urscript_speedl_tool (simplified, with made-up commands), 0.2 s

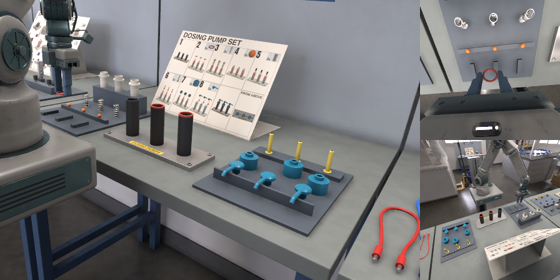R -409 255 984, 0 100 0, 81 0 -59, 34. Base. Camera 339, 3 36 93, 100 -8 0

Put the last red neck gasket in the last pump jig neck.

speedl(in_tool([0.035, 0.213, -0.085, 0.00, 0.00, 0.00]), a=5)
rq_move(179)
set_base([0.000, 0.000, 0.00])
